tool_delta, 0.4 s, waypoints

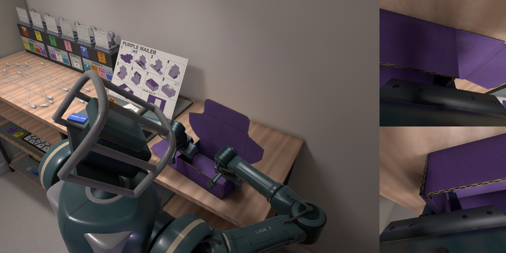R 185 841 736, 26 92 30, -77 1 64, 26. L 18 846 876, 27 91 32, -76 0 65, 2. Base. Camera 1726, 1 61 79, 100 -2 0

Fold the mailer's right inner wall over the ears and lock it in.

R494505490500497502500 L500499499500500500498 B500500500
